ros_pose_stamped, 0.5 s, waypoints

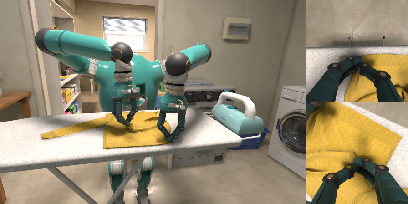R 533 -55 926, -1 5 -100, 42 -91 -5, 0, tips 0 -3 144, 12 2 146, -12 5 147. L 625 80 899, 0 -5 -100, -6 -100 5, 0, tips 0 3 145, 12 4 144, -12 -7 147. Camera 1114 -94 1165, -94 22 -28, 22 98 2
right_pose: {position: {x: 0.5335, y: -0.0551, z: 0.9261}, orientation: {x: -0.976, y: -0.216, z: -0.002, w: 0.027}}
right_gripper: {position: 0.0000}
right_thumb: {thumb_x: 0.0000, thumb_y: -0.0030, thumb_z: 0.1441}
right_index: {index_x: 0.0115, index_y: 0.0018, index_z: 0.1459}
right_middle: {middle_x: -0.0115, middle_y: 0.0050, middle_z: 0.1468}
left_pose: {position: {x: 0.6252, y: 0.0797, z: 0.8993}, orientation: {x: 0.999, y: -0.032, z: 0.000, w: 0.025}}
left_gripper: {position: 0.0000}
left_thumb: {thumb_x: 0.0000, thumb_y: 0.0031, thumb_z: 0.1451}
left_index: {index_x: 0.0115, index_y: 0.0039, index_z: 0.1439}
left_middle: {middle_x: -0.0115, middle_y: -0.0069, middle_z: 0.1471}

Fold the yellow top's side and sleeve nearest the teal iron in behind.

right_pose: {position: {x: 0.5297, y: -0.0799, z: 0.9261}, orientation: {x: -0.976, y: -0.215, z: -0.006, w: 0.036}}
right_thumb: {thumb_x: 0.0000, thumb_y: 0.0208, thumb_z: 0.1279}
right_index: {index_x: 0.0115, index_y: -0.0173, index_z: 0.1344}
right_middle: {middle_x: -0.0115, middle_y: -0.0181, middle_z: 0.1337}
left_pose: {position: {x: 0.6251, y: 0.0756, z: 0.9063}, orientation: {x: 0.999, y: -0.032, z: 0.000, w: -0.007}}
left_thumb: {thumb_x: 0.0000, thumb_y: -0.0227, thumb_z: 0.1282}
left_index: {index_x: 0.0115, index_y: 0.0183, index_z: 0.1353}
left_middle: {middle_x: -0.0115, middle_y: 0.0155, middle_z: 0.1351}
